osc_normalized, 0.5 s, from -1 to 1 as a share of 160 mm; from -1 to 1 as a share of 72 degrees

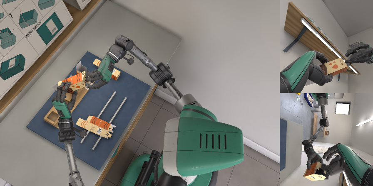R 554 -88 1261, 64 52 -56, -53 83 16, 14, tips 15 32 124, 24 61 126, 6 61 125, -10 40 66, -21 39 60. L 622 -55 1208, 13 -97 19, -52 -23 -82, 37, tips 15 -20 124, 24 -72 125, 7 -72 125, -10 -43 56, -22 -42 51. Base. Camera 274 420 2336, 6 -47 -88, -90 -41 16

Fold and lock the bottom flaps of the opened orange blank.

[0.032, 0.017, -0.019, 0.000, 0.000, 0.000, 0.71, 0.000, 0.000, 0.000, 0.000, 0.000, 0.000, 0.000, 0.000, 0.000, 0.000, 0.000, 0.000, 0.000, 0.000, 0.000, 0.000, 0.000, 0.000, 0.000, 0.000, 0.000, 0.54, 0.000, 0.000, 0.000, 0.000, 0.000, 0.000, 0.000, 0.000, 0.000, 0.000, 0.000, 0.000, 0.000, 0.000, 0.000, 0.000, 0.000, 0.000]
